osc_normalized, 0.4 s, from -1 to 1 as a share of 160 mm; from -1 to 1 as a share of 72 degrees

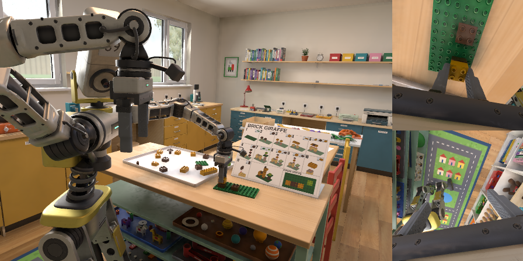R 279 -373 383, 0 0 -100, 0 -100 0, 110. L 503 257 48, 0 0 -100, -39 -92 0, 31. Base. Camera 423 -883 514, -4 98 -21, 100 5 4

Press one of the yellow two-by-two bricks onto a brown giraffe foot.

[0.000, 0.000, 0.000, 0.000, 0.000, 0.000, -1.00, 0.000, -0.001, -0.074, 0.000, 0.000, 0.000, 0.63, 0.000, 0.000, 0.000]
